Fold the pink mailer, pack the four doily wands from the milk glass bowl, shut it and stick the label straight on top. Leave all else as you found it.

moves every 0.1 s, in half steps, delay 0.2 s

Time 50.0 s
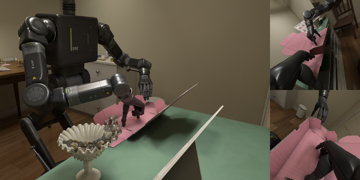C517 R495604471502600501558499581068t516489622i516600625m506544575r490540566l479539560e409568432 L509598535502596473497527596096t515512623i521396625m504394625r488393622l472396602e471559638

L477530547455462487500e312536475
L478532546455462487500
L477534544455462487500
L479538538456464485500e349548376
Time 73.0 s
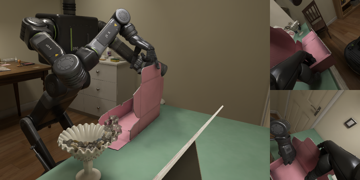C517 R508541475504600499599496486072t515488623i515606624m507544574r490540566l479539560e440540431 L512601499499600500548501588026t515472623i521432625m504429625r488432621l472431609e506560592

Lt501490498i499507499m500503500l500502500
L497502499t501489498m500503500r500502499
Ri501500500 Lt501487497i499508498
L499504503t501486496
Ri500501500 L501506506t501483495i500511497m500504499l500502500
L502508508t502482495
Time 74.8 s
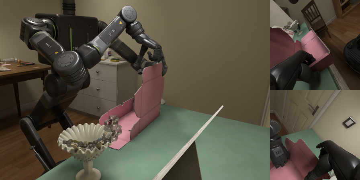C517 R515538469503600500599497485072t515488623i515606624m507544574r490540566l479539560e441536431 L513601501500600500549500587018t515467623i521435625m504434624r487435621l472436609e506560594

R496478500
Lt502477491i499517494m500507498r501503500l501502500
hold
hold
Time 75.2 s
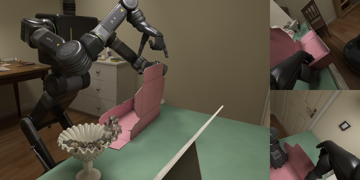C517 R515528469503600499599497485072t515488623i515606624m507544574r490540566l479539560e444528430 L514601501500600500548500587013t515465622i521437624m505436623r488437620l472436609e506560594

Lt502478491m500505499r500503499l500501500
Li500514496m500505499r499502500l500502500
Li500514496m500505499
Lt503480492i499514495
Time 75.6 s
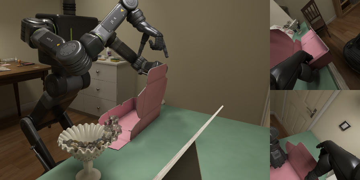C517 R515528469503600499599497485072t515488623i515606624m507544574r490540566l479539560e444528430 L514602502500600500548500588005t515460621i520441623m505440623r488439621l473438609e506560594

Li499515494m500506498r500502499l500502500
Lt502478491i499515494r501503499
hold
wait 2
Rt500502501i500493502 L505506516
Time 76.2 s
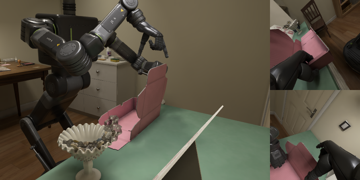C517 R515528469503600499599497485072t515488623i515606624m507544574r490540566l479539560e444528430 L514602501500600500548500587004t515461622i521442624m504441623r488441620l473441609e506560594

R496498505t500507502i500487502 L515506533500502500500
R489504528500496496500t500512501i500484501 L526506547
R481508561500492493500t500512501i500488500e502504503 L528506551500504500500
R471516592498486489500t500510500i499489500e504502507 L528506551
R466518607499484487500t500509499i499488500e509492507 L524506548503504501500
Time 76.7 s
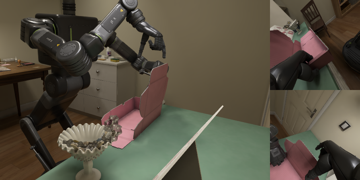C517 R515528470504600499599496485059t515494625i515593626m507544574r490540566l479539560e444529430 L516602506500600500549500587004t515460622i521441624m504441623r488441621l473441609e506559598

R461528614498482485500t500510500i500488500e511492510 L521506539
R462536612500484484500t500510500i500495500e511488507 L514506527
R466552598501482483500t500511500i500496500e503508510 L507506515
R470574586503482482500t500502500i500496500l500500499e496540512 Lt502480491i499517493r500503499l500501500
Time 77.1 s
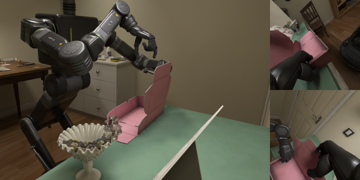C517 R509532489512599499599488495038t515508624i515578625m507544574r490540566l479539560e445528431 L521602514500600500551500586004t515460622i521441624m504441623r488441621l473441609e506556603

R474596569503480482500t501510498i502484497m500500498r500500498l500500498e478576511
R478612560504480479500t500501500i500499500m499500500r500500499l500500499e463602513
R481620554504480479500t500505500i500498500
R481624554504480476500t500500501i499508501m500500501r500500501l500500501
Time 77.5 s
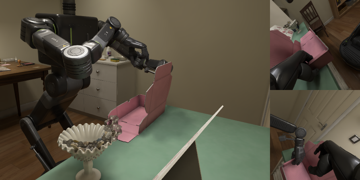C517 R504545506524597502597476507026t515516624i515571625m507544574r490540566l479539559e445534434 L522602515500600500551500586004t515460622i520441624m504441623r488441620l472441609e506556604

R482616551503480477500
R482604544504482479500e444568508
R488572531503488486500e462544507
R493540516e477524504
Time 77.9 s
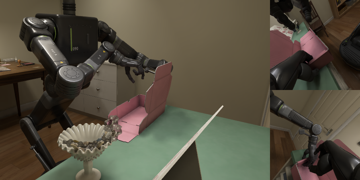C517 R501568517537593508591462518024t515520625i515573625m506544574r490540566l478539560e435553436 L522602515500600500551500586004t515460622i520441624m504441623r488441620l472441609e506556604

R499512505501498497500
hold
Lt501481492m500506497r500503499l500502499
R499504498
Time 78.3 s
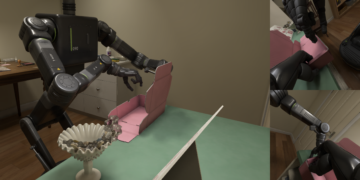C517 R500578521542590511587456523025t515520625i515574625m506544574r490540566l478539560e430559437 L522602515500600500551500586004t515460622i520441624m504441623r488441620l472441609e506556604

R504524495
R509548492
R515552491
R519540489 Lm500506498r501504498l501500500
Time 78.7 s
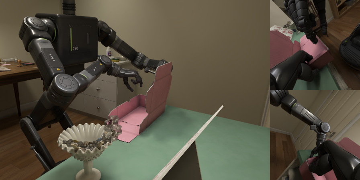C517 R500579521542590511587456523025t515520625i515574625m506544574r490540566l478539560e429560437 L522602515500600500551500586004t515460622i520441624m504441623r488442620l472442609e506556604

R518522487
R518514487e501494495
R511512491e501496497
R508518493e497500499 Lr500502499
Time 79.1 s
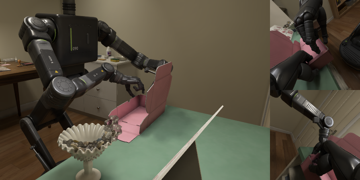C517 R504588519542590511587456523025t515519625i515574625m506544574r490540566l478539560e426562437 L522602515500600500551500586004t515460622i520441624m504441623r488442620l473442609e506556604

R502522496t497501499
R501524497t497502499 L499506503
R501524497
Rt498502500
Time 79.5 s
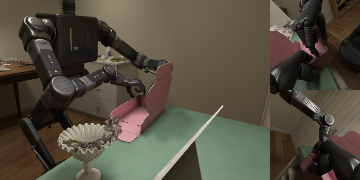C517 R505589518543590512586455523027t517518625i515575625m506544574r490540566l478539560e426562437 L522602515500600500551500586004t515460622i520441624m504441624r488442620l473442609e506556604

R504520495t499507499i501491499m500500499r500500499l501501499
Rm500500498r500500498l501501498
Rm500500497r500500497
Rl500500498
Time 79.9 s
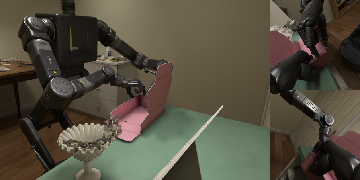C517 R505590519545589512586454523026t516520624i514578625m506544574r490540566l479539560e425563437 L522602515500600500551500586004t515460622i520441624m504441624r488442620l473442609e506556604

Rm500500498
Rr500501499l500500499
Rr500501499 L499506503500502500500t500490497i500508497m500503499r500501499
Rl500500499 L501508502t500501500i500501500m500501500r500501500
L503510501i500499500m500499500r500499500l500499500
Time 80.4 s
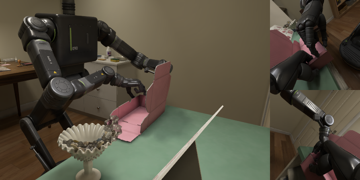C517 R505590519545589512585453523024t516521624i514577625m506544571r490540563l479540557e425563437 L522602515500600500551500586004t515460622i520441624m504441624r488442620l473442609e506556604

L504512500t500501500i500499500m500498500r500498500l500498500
Rm500500499 Lt500501500i500499500
Rr500500499
Ll500499500
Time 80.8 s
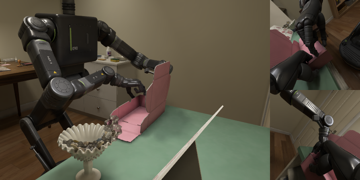C517 R505590519545589512585454523024t516522624i514577625m507544570r490541562l478540556e425563437 L522603515500600500552500586007t515462623i520439625m504440624r488441620l473441609e505556603

Lr500501500
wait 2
R497506499 Lt500508500i500494499m500494500r500494501l500492500
R492494502 Lt500515501i500485500m500487501r500489501l499486501
R482472509 Lt500520502i500477500m500486501r500484501l500485501
R474450511 L499498498t500521501i500471499m500485501r500482501l499480500
